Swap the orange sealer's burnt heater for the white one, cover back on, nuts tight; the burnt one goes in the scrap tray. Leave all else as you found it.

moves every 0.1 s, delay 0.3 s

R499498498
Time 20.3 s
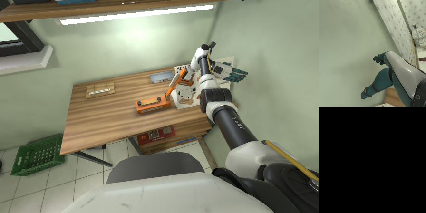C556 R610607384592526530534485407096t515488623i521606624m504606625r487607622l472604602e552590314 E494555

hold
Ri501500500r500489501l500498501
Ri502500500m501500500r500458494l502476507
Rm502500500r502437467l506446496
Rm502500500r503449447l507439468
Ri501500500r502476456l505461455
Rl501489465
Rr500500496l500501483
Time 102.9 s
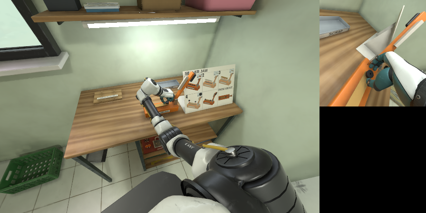C547 R516643394513599505592486536031t515524624i524570626m507570625r490540566l478540559e514616309 E466545

R500499499500518500500
hold
hold
hold
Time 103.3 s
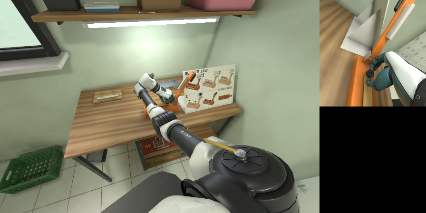C547 R516644394515599499599485492031t515524624i524570626m507570625r490540566l479539559e507601320 E466545

hold
Rt500504501i500494500m500496501
R500498499500499500500
R500497498500498500500t500504500i500494500m500495500
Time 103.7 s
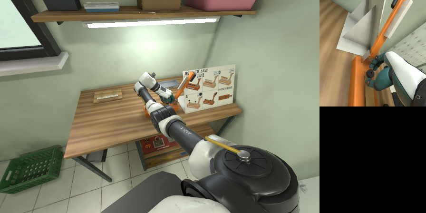C547 R516644394514599498598485486031t515524624i524570626m507570625r490540566l479539559e506599321 E466545

R500497498500497500500t500503499m500498499
R500498498500496500500t501511497i499495498m500495498r500501498l500500499
R500498498500492500500t501516495i499493497m499494497r500500497l501500497
R500498498500482500500t501516496i499492498m499493498
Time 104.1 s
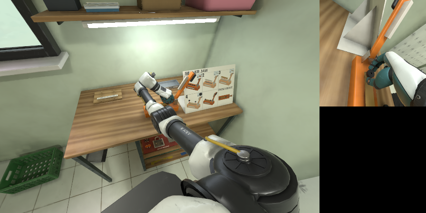C547 R516644394514599498598485488023t515527625i524565626m507565626r490540566l479539559e507599321 E466545

R500497498501471500500i499492498r500500497l501501497
R501497497501465500500t501515496m500494498r500500497
R501498497500460500500t501516495i499491497m500493497l500500498
R501498497500455499500t501517495r500500497l500500498
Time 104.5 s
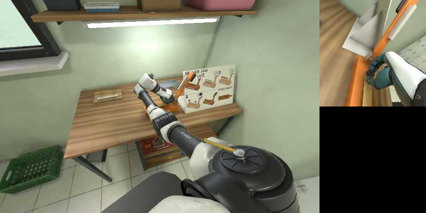C547 R516644394514599500599486506020t515529624i524564625m506564625r490540563l479539557e509605317 E466545

R501498497501449500500t501519494i498490497l500500498
R502498498501443500500r500501497l500501498
R502498498500440500500l500501498
R502497498501442500500r500501498l500501498
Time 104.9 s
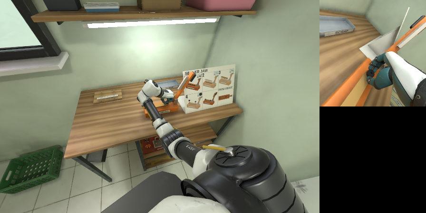C547 R516644394512599508579486560019t516529624i524564625m506563625r490540560l479540554e518621305 E466545

R501497499501446500500
R501498499500451501500
R501497499500454501500t499518494r500501499l500501499
R501497499500456501500
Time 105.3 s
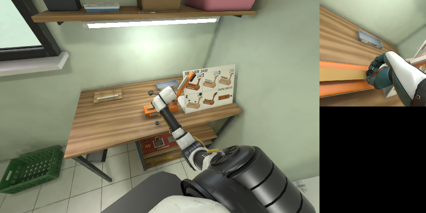C547 R516644394502599515511485598019t516530624i523564626m506564625r490541557l478541552e542629295 E466545

R500497499500468501500
Rt501517495m500492497r500502499
hold
R500497499500500501500
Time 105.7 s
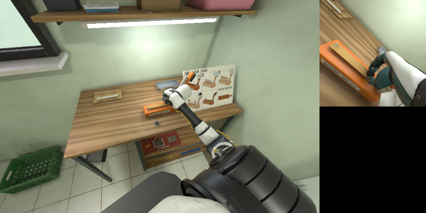C547 R516644394494599513450485585019t514530624i523564626m506564625r490542556l478542551e567620298 E466545

Rt502516495
Rt502511497i499493498m501495498
hold
hold
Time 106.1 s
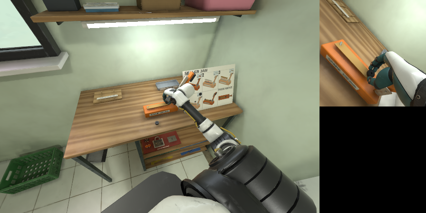C547 R516644394492599513445485582019t514530624i523564626m506564625r490543556l478542550e571617299 E466545

Rt501507499i499495499m500496499
R499498499500501500500t500502500i500499500m500499500
R499497499500505500500t500499500i500502500m499501500
R499497498500510500500t500497500i500504500m500504500
R499496498500523500500t500496500i500505500m500505500
R498495499500536500500
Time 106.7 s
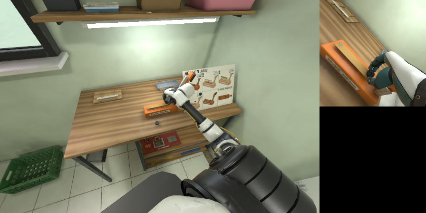C547 R516644394492599513446485583021t514528625i524565626m507565625r490543556l478542550e571617300 E466545

R497494499500545500500m500501500r500499502l500499501
R497496499500549499500t501499500r500498506l501498505
R498497499500552499500r500498504l500498504
R498499499499557499500t501499500r500498507l501498506
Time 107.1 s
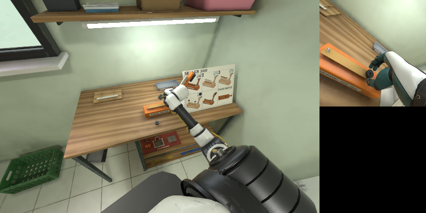C547 R516643394496599515480485597030t514525625i524570626m506570625r490543556l478542550e562623297 E466545

R498499500499560499500m500501500
R497499500500559499500r500499505l501499504
R498498500500555498500
R499499499500548498500
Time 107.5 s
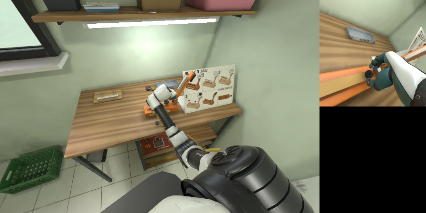C547 R516642394507599512551486585031t515524625i524570626m506570625r490540563l478539556e534628298 E466545

R499500499500540499500
R500501499500534500500
R500501500500531500500
R500500499500527500500
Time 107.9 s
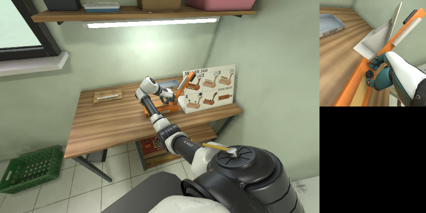C547 R516643394514599504595485528032t515524625i524570626m506570625r490540566l479539559e514616309 E466545

R500499498500516500500
R500498498500506500500
hold
hold
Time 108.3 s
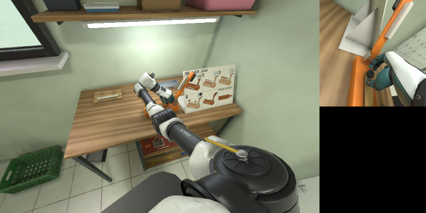C547 R516644394515599498598485488032t515524625i524570626m506571625r490540566l479539559e507601320 E466545

Rt500506500i500493500m500495500
R500498499500499500500
R500498499500498500500m500495500
R500497498500498500500t500504499i500497499m500499499
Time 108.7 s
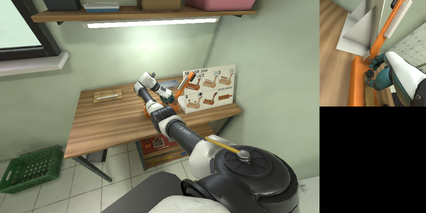C547 R516644394515599498598485486031t515524625i524570626m506570625r490540566l479539559e506599321 E466545

R500497498500498500500t501511497i499494498m500497498r500501498l500501498
R500498498500495500500t502518494i498491497m500494497r500500497l501500497
R500498498500484500500t502518494i498491497m500494498l501500497
R500497497500473500500t502519494i498489497m499493498r500500497l501500497
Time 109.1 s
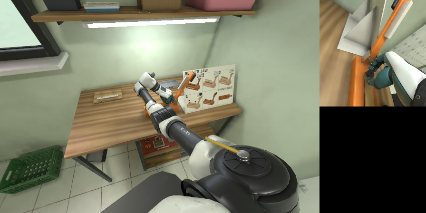C547 R516644394515599498598485489022t515528625i524564626m506565625r490540566l479539559e507599321 E466545

R501497497500467500500t502519494i499488496m499492497r500500497
R501498497501462500500l500500498
R501498498501455500500t501520493r500500497l500500498
R501498498500449500500m500494498l500500498
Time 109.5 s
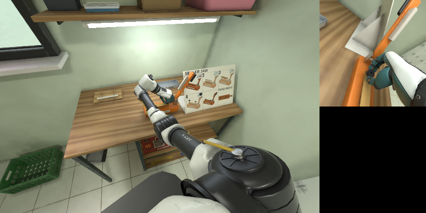C547 R516644394514599501598486515019t516530624i523564626m506564624r491540562l479539555e510608315 E466545

R502498498500443500500
R502498498501440500500r499501498l500501499
R502497498501442500500
R501497499501446500500t500519494l500501499
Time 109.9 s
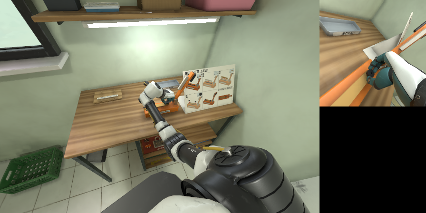C547 R516644394510599509569486571018t516530624i524563625m506563624r491540559l479539553e521623303 E466545

R501497499500451501500t499518494r500501499l500501499
R500497499500453501500
R500497499500455501500
R500497499500467502500t500517495i498489497r500501499l500501499
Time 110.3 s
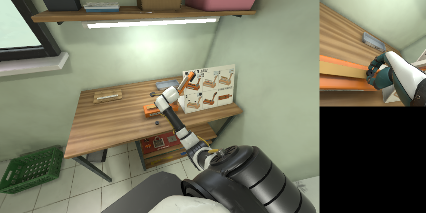C547 R516644394501599515498485599018t516530624i525564625m506563624r490541557l479540552e546628295 E466545

R500497499500484502500
hold
Rt501514496i498491497m501494498r500501499
Rt501509498i498493498m501496499
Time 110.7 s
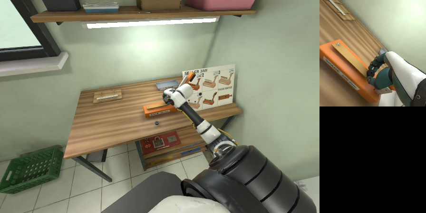C547 R516644394493599513448485584018t514530624i524563626m506564625r490542557l478541551e569619299 E466545

R500497499500502500500t501505499i499497499m500498499
R500497499500504500500t500501500i501500500m499500500r500499500
R499497498500515500500t500498500i501502500m499502500
R499495498500530500500t500496500i500504500m500504500
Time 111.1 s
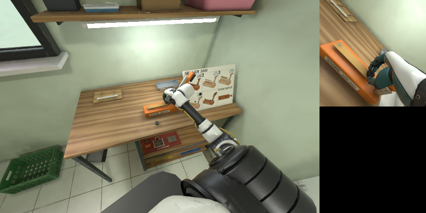C547 R516644394492599513448485584019t514529624i524563626m506564625r490543556l478542550e571618299 E466545

R498494499500541500500t501495500i499507500m500506500r500499502l500499502
R498494499500548500500r500499506l501498505
R498496499500552499500t501498500i499502500m500501500r500499505l500499504
R498498500499555499500m501499500l501498504
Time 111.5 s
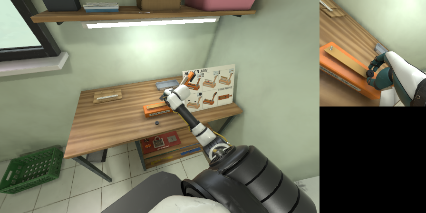C547 R516643394496599514473485595026t513526624i525567626m506568625r490542556l478542550e564622297 E466545

R497499500499558499500r500500502l500499504
R498499500500559499500r500500502l501499504
R498499500500557498500l500500503
R499499500500553498500r500500502
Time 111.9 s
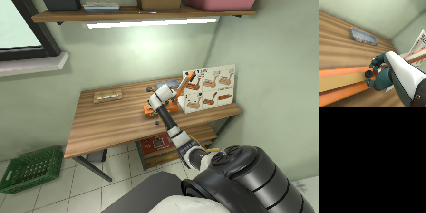C547 R516642394505599513544486589031t514524624i524570626m506570625r490541561l479539556e536628297 E466545

R499499499500544499500r500500502
R500500499500536499500
R500501499500532500500r500500502
R500501500500530500500
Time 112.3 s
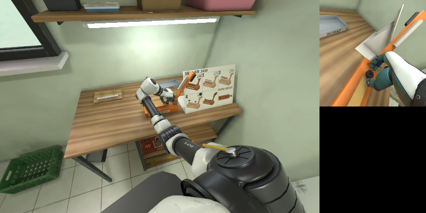C547 R516643394514599505593485533031t515524624i524570626m507570625r490541564l478539559e515617308 E466545

R500499499500521500500
R500498498500509500500
hold
hold
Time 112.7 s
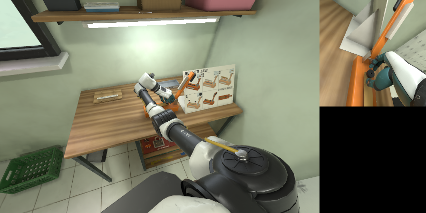C547 R516644395515599499598485490031t515524624i524570626m507570625r490540566l478539559e507602319 E466545

R500498499500499500500t500504500i500495499m500497500
R500498499t500505500i500494499m500496500
R500498499500498500500i500494500m500496500
R500497498500498500500t501501500i500501500m499500500
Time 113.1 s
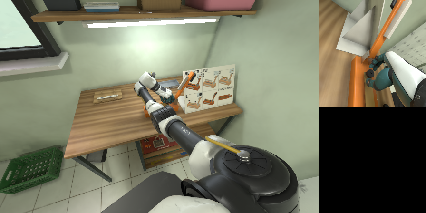C547 R516644394515599498598485486031t515524624i524570626m507570625r490540566l478539559e506599321 E466545

R500497498500498500500t501506498i500499499m500499499r500500499
R500498498500496500500t502515496i499495498m500495498r500500497l501500498
R500498498500486500500t502521494i499491498m500492497
R500498498500474500500t502519494i499491498r500500497l501501497
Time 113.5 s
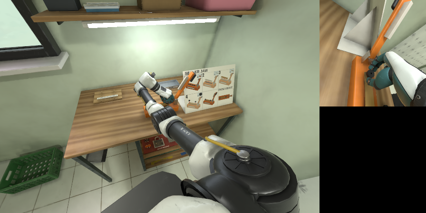C547 R516644394515599498598485489024t515526625i524566625m506566625r490540566l478539559e507599321 E466545

R501498497500468500500t502519494i499490498m499492498r500500497
R501498497501464500500t501519494i499489497l500500498
R501498498501457500500r499500497l500500498
R501498498500451500500i498490497l500500498
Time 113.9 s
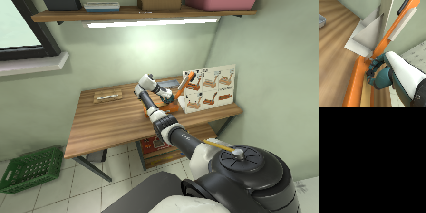C547 R516644394514599501598486513019t516530624i524565625m506564624r491540563l479540557e509607316 E466545

R502499498500445500500r500500497l500501498
R502499498501441500500
R502498498501441500500t499520493r500501498l500501498
R502498499500444500500
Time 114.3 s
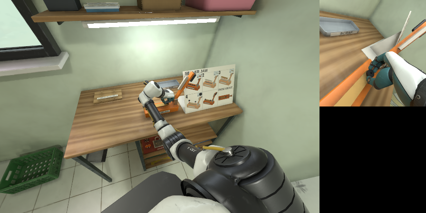C547 R516644394511599509573486567019t516530624i524564625m505563624r490540560l479540554e520623303 E466545

R501498499500448500500
R501498499500452501500r500501499l500501499
R501498499500455501500
R500498499500467501500
